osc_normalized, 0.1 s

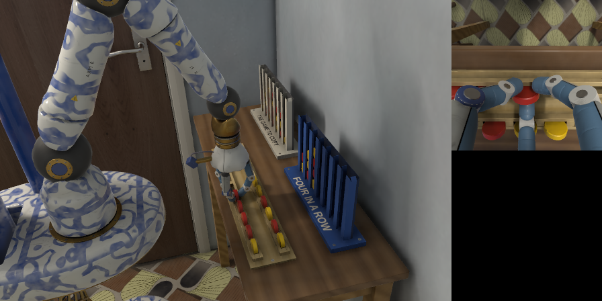R 405 41 792, 1 0 -100, 50 87 0, 15, tips 0 -14 147, 13 8 146, -15 9 147. Base. Camera 287 -728 1425, 12 83 -54, 98 -20 -9

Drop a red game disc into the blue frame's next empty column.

[0.000, 0.000, 0.024, 0.000, 0.000, 0.000, 0.92, 0.000, 0.021, -0.012, -0.032, -0.016, -0.013, 0.034, -0.016, -0.014, 0.000, 0.000, 0.000]
